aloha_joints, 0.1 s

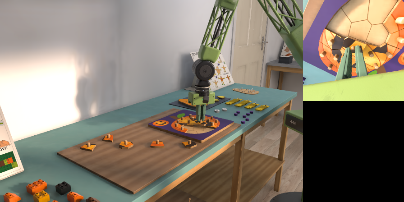R joints 13 34 130 0 16 -106, 641 -133 37, 0 0 -100, 100 5 0, 11. Torso joints 557. Base. Camera 1195 1026 497, -26 -93 -28, -96 27 0
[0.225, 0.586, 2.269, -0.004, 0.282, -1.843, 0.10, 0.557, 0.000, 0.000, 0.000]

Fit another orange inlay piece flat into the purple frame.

[0.224, 0.586, 2.269, -0.004, 0.281, -1.846, 0.08, 0.557, 0.000, 0.000, 0.000]
